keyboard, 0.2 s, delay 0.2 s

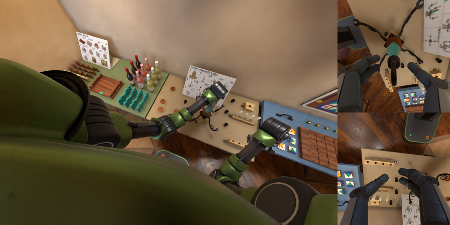R 508 687 127, -3 100 1, -98 -3 18, 22, tips 0 -20 146, 12 19 146, -12 19 146. L 321 716 399, 6 100 -4, 66 -1 75, 60, tips 0 39 146, 12 -37 146, -12 -37 147. Base. Camera 1828, 0 91 42, 100 0 0

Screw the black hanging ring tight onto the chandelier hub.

L> d7 r5 s5 i11 q16 l2
